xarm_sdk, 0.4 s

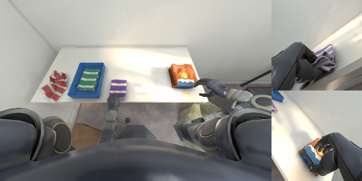R 359 -388 177, 32 19 -93, 81 46 37, 44, tips 15 17 125, 21 76 125, 4 76 126, -13 77 122, -28 79 109. L 369 133 31, 66 0 -75, -75 0 -66, 6, tips 14 -32 125, 20 -53 126, 3 -53 126, -13 -49 122, -28 -49 110. Base. Head 0 62. Camera 96 -1 666, 47 0 -88, 0 -100 0
right.set_servo_cartesian([358.7, -388.3, 177.0, 158.2, -0.1, 119.8])
right.set_gripper_position(392)
right.move_thumb(15.0, 17.0, 124.7)
right.move_index(20.7, 76.3, 125.4)
right.move_middle(3.9, 76.3, 125.8)
right.move_ring(-12.7, 76.9, 121.8)
right.move_little(-27.8, 78.8, 109.4)
left.set_servo_cartesian([368.6, 132.6, 31.1, -139.0, 0.2, -89.8])
left.set_gripper_position(57)
left.move_thumb(14.0, -31.6, 125.2)
left.move_index(20.2, -53.5, 126.2)
left.move_middle(2.7, -52.6, 126.1)
left.move_ring(-13.0, -48.5, 122.3)
left.move_little(-28.0, -48.6, 109.6)
base.move(0.0, 0.0, 0.0)
head.move(-0.1, 61.9)

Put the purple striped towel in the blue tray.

right.set_servo_cartesian([358.8, -388.3, 177.0, 158.2, -0.1, 119.8])
right.set_gripper_position(394)
right.move_middle(3.8, 75.9, 126.2)
left.set_servo_cartesian([379.7, 132.4, 52.7, -141.9, 0.3, -89.9])
left.set_gripper_position(0)
left.move_thumb(17.6, -57.1, 116.1)
left.move_index(19.6, -39.1, 120.2)
left.move_middle(4.0, -45.3, 122.7)
left.move_ring(-12.7, -48.2, 121.8)
left.move_little(-27.9, -48.6, 109.6)
